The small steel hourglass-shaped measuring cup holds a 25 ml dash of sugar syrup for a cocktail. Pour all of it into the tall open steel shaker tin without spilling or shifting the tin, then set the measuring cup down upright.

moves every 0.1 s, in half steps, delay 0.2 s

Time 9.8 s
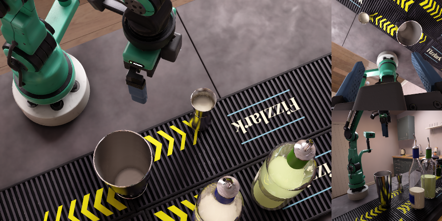C570 R495662325500600500463500407076

hold
R503506501497502499500
R506514506495506497500
R509530514491512492500
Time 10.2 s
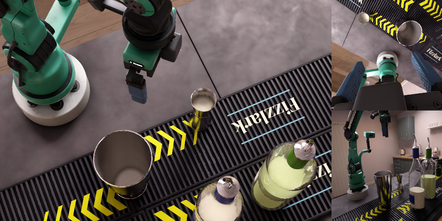C570 R495662325500600500463500407076

R515546520485520488500
R519558525483524487500
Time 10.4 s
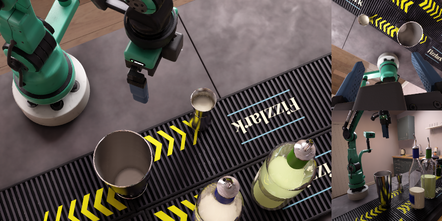C570 R495664326501600498460498408076

R521560531480526486500
R520560533480526486500
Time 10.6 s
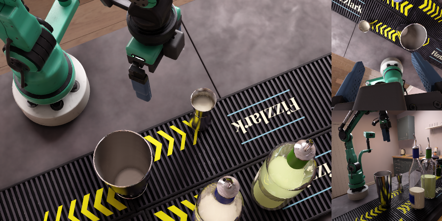C570 R497670328506599491453495412076

R519560532480526486500
R520562533480528484500
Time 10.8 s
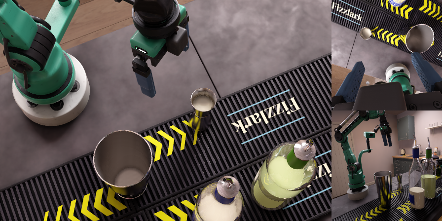C570 R499677332510598483444491417076

R520560533480528484500
R520560533480528486500
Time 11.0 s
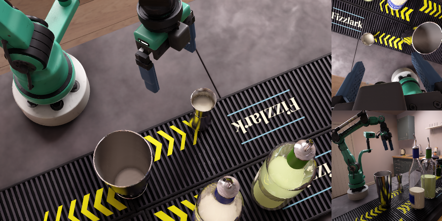C570 R501683335513596475436489424076

R519560532480528486500
R519560530480528486500
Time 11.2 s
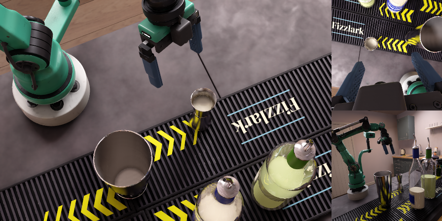C570 R504690339516593466428487432076

R518558528482526485500
R519560525482526485500
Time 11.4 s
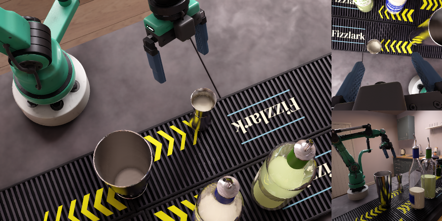C570 R505696342517589457421486440076

R518562523480528486500
R515560520480528486500
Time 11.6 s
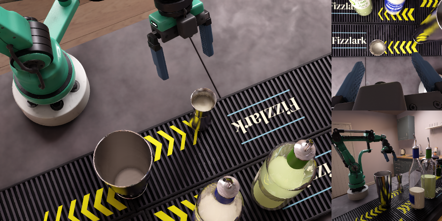C570 R507703345517585450415487449076

R515560518480528486500
R515560514481526487500
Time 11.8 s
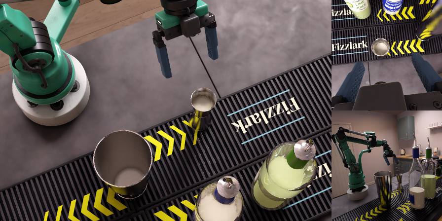C570 R509709347516579441409488459076

R516562509481526487500
R512560504482526485500
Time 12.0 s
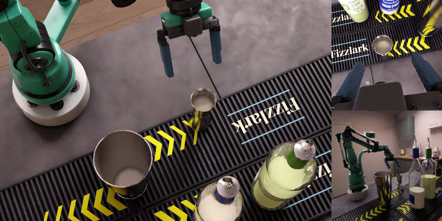C570 R511716349514574434405491470076

R510560499482526485500
R509548497486520490500
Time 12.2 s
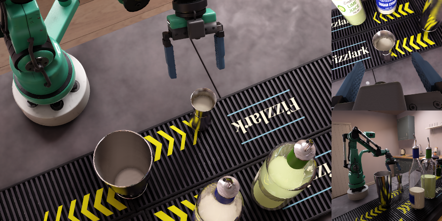C570 R513722350511568428402494480076

R508534497490514495500
R504518499494508496500
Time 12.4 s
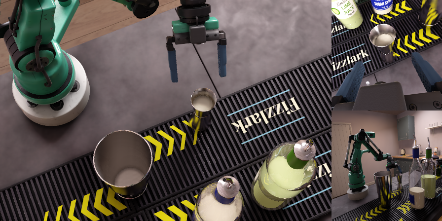C570 R513728350507563423401498489076

R502508499
hold
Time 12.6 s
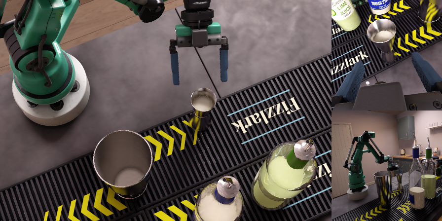C570 R514732349505560420400499493076

hold
R499500498
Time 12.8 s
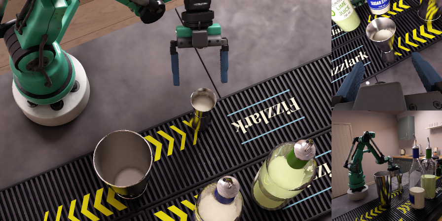C570 R514732349505560420400500494076

R500508487
R501516477
R503526465
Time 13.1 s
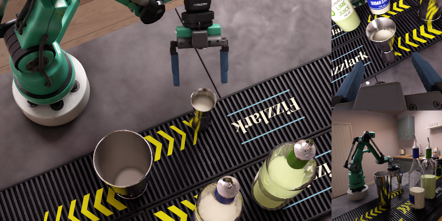C570 R514732349505560420400500494076

R502532457500500500484
R502530457
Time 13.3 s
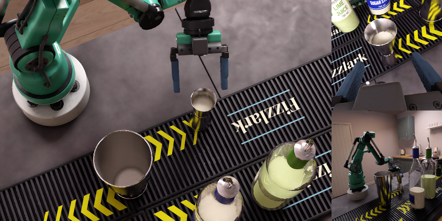C570 R514734346505560420400500494076

R502524468500500500470
R501516478
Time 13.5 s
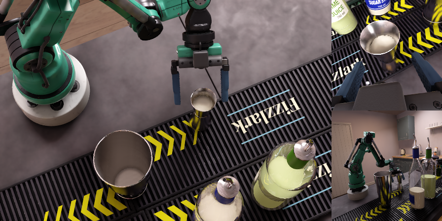C570 R515738341505560420400500494076

R500510487
hold
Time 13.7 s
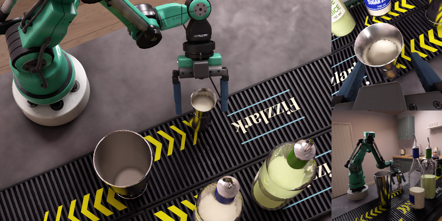C570 R515740338505560420400500494062

hold
R500500500500500500460
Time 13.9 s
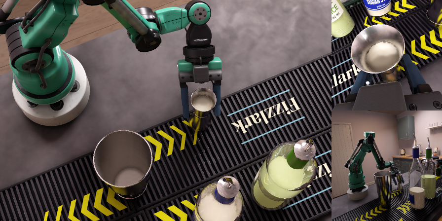C570 R515741337505560420400500494046

R500500500500500500460
R500500500500500500472
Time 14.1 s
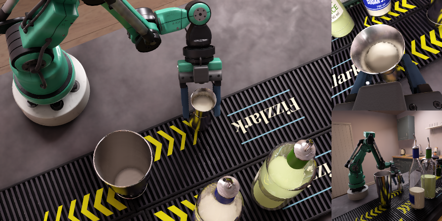C570 R515741337505560420400500494036

hold
hold
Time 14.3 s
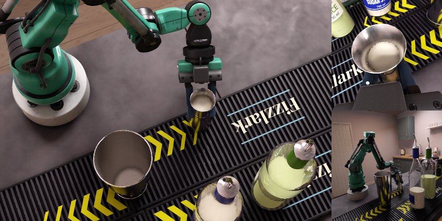C570 R515741337505560420400500494028

hold
R500490500
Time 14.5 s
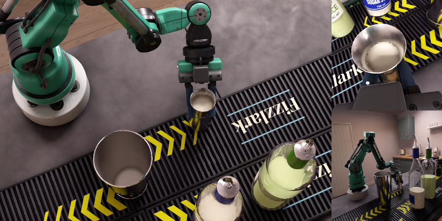C570 R515741337505560420400500494028

R497478499
R492462494500502500500
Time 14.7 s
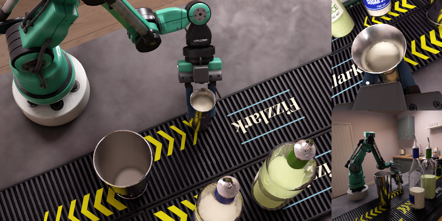C570 R515741337505560420400500494028

R482448489500504500500
R464436481502506499500
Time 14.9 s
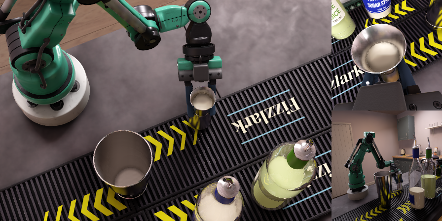C570 R515738336505560420400500494028

R449428473504510499500
R445432470507510496500
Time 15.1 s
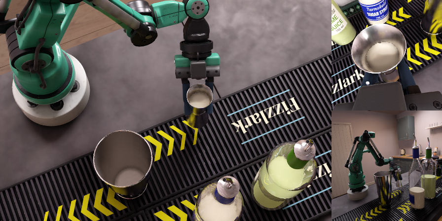C570 R512732335504561420400500496028

R445438470512510492500
R449446473520510489500
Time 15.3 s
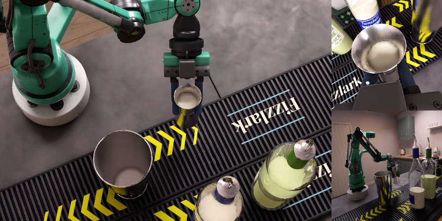C570 R506724332501562422400501500028

R457454479525508487500
R468464486526506485500
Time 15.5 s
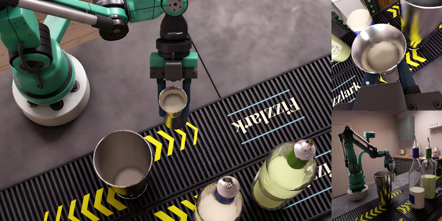C570 R501718329501567426400505503028

R478474491523504486500
R485484494516502490500
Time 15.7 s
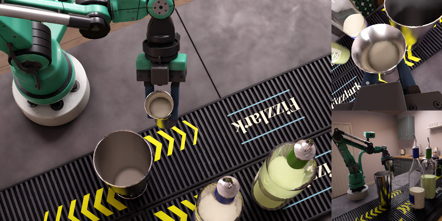C570 R497713327502574433401509507028

R490490497511502494500
hold
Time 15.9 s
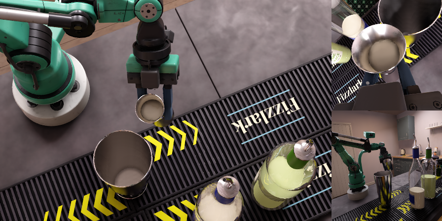C570 R494711326505579439401513509028

R500498500502500499500
hold
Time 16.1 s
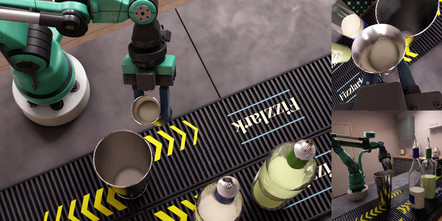C570 R494710326506581441402515510028

hold
hold
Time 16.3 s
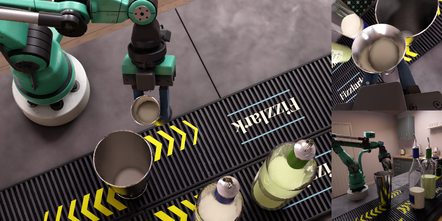C570 R494710326506581442402515510028

hold
hold
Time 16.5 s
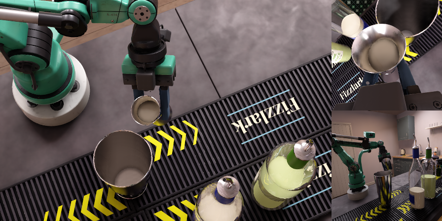C570 R494710326506581442402515510028

hold
hold
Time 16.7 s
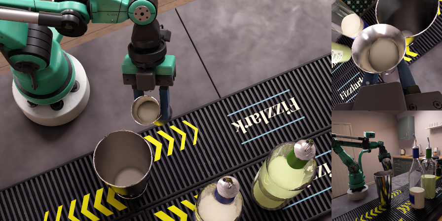C570 R494710326506581442402515510028

hold
hold
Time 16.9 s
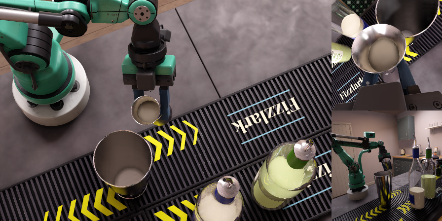C570 R494710326506581442402515510028

hold
R496498495507500496500
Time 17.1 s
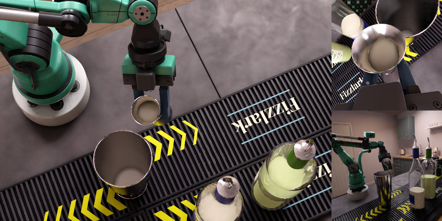C570 R494710326506581442402515510028

R493496492514500491500
R492494490521502487500
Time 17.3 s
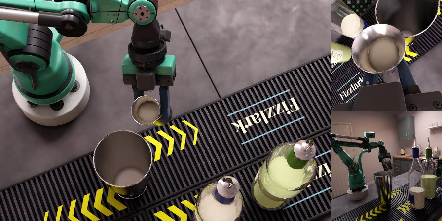C570 R494710326507581442402515510028

R493492492528502484500
R496490493532502481500
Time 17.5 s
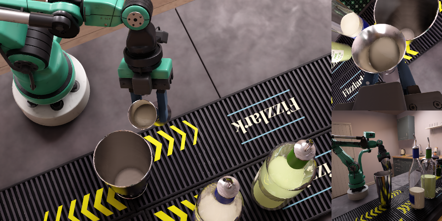C570 R493710325510585448402518511028

R499488496531502479500
R503490501531502479500
